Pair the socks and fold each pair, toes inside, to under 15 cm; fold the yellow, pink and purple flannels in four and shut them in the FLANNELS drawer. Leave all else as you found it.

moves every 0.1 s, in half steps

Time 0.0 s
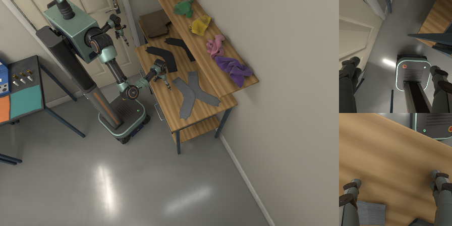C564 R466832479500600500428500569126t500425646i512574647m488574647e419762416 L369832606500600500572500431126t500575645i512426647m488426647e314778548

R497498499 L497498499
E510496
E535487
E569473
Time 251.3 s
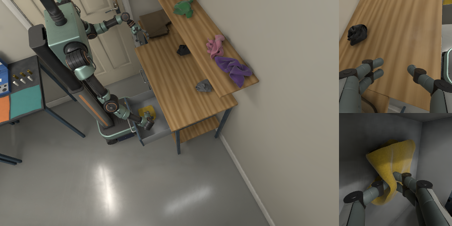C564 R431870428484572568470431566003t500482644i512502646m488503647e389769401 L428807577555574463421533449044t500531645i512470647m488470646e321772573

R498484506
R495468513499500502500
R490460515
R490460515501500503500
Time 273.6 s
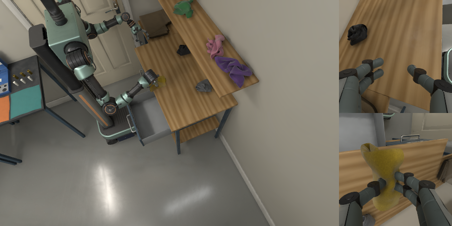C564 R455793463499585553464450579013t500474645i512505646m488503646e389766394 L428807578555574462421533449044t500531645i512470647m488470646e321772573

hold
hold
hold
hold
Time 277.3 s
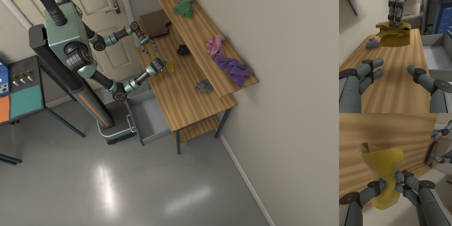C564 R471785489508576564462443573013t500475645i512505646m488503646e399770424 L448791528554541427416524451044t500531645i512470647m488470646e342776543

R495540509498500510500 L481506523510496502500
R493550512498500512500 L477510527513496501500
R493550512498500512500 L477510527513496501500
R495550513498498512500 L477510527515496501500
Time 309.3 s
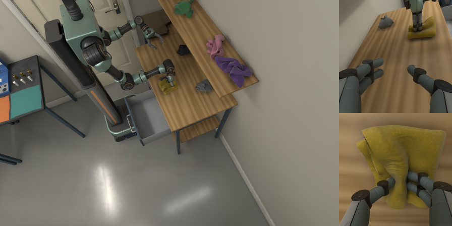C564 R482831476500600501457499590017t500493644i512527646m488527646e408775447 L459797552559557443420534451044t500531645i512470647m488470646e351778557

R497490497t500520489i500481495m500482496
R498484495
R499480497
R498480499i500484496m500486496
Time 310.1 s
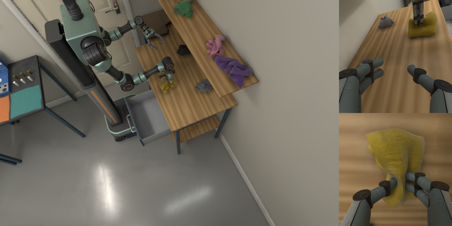C564 R481821475500600504458496591011t500496643i512524646m488523646e408775445 L459797552559557443420534451044t500531645i512470647m488470646e351778557

R488454491507504503500m500486496
R488454491509504504500i500484495m500485496
R490460494510502502500
R493474495
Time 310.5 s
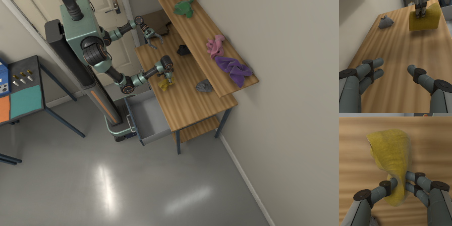C564 R479812474498599510460490591010t500496643i512524646m488523646e408775440 L459797552559557443420534451044t500531645i512470647m488470646e351778557

Rm500485495
R498496499t500517491
hold
hold
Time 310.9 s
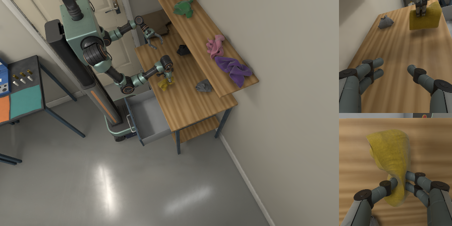C564 R479812474498599510460490591010t500496643i512524646m488523646e408775440 L459797552559557443420534451044t500531645i512470647m488470646e351778557

Ri500483495
hold
Rm500484495
Rt500517490
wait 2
B498500500
B488500500
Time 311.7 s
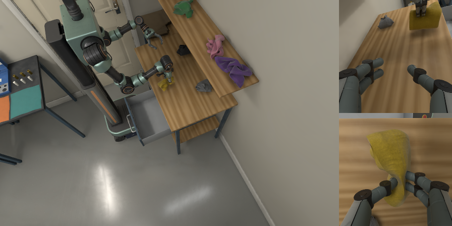C564 R478812474498599510460490591010t500496643i512524646m488523646e408775440 L459798551559557443420534451044t500531645i512470647m488470646e351778557

B472500500
B458500500
B452500500
B455500500
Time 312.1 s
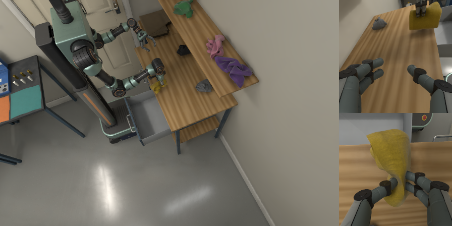C564 R461811467498599510460490591010t500496643i512524646m488523646e394776434 L441797545559557443420535451044t500531645i512470647m488470646e336778551

B468501500
B486501500
hold
hold
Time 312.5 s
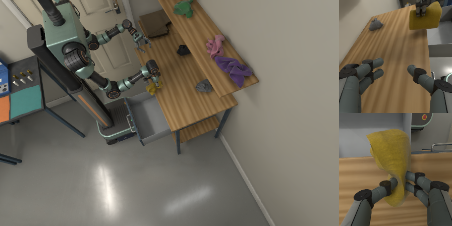C564 R457812466498599510460490591010t500496643i512524646m488523646e386775432 L437797543559557443420534451044t500531645i512470647m488470646e329778549

hold
hold
hold
hold
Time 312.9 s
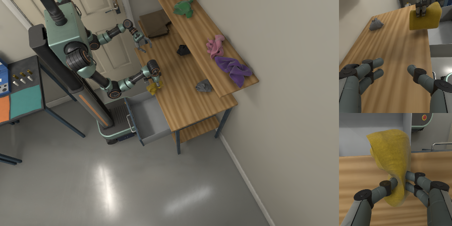C564 R456812465498599510460490591010t500496643i512524646m488523646e386775432 L437797543559557443420535451044t500531645i512470647m488470646e329778549

hold
hold
hold
hold
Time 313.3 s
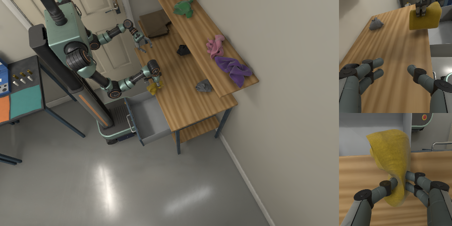C564 R457812466498599510460490591010t500496643i512524646m488523646e387775432 L437798543559557443420534451044t500531645i512470647m488470646e329778549

hold
R476496484508500501500
R460496471516500504500
R452496464520500503500
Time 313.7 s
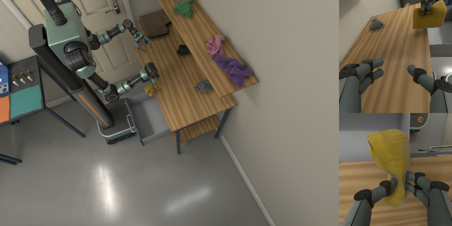C564 R452812462497599517461483590010t500497643i512524647m488523646e384776424 L437797543559557443420534451044t500531645i512470647m488470646e329778549

R452494464520502503500
R451494466519502505500
R448496467518500505500
R443508469511498504500
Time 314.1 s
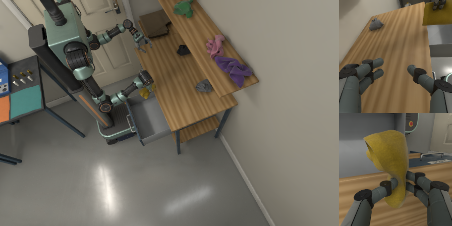C564 R441811455494595529461471588010t500497643i512524647m488523646e377773403 L437797543559557443420534451044t500531645i512470647m488470646e329778549

R438520472504498506500
R436528471500500506500
R438532472498500506500
R460544482495498502500
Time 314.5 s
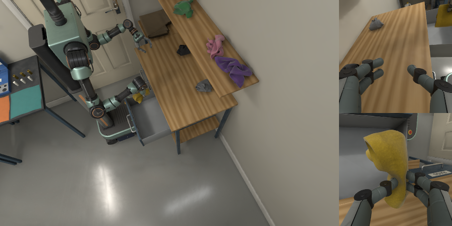C564 R428818449491595529462470587010t500497643i512524647m488523646e367769392 L437797543559557443420534451044t500531645i512470647m488470646e329778549

R482558495492498499500
R492570503488498498500
R494570504486498497500
R493570502487498495500
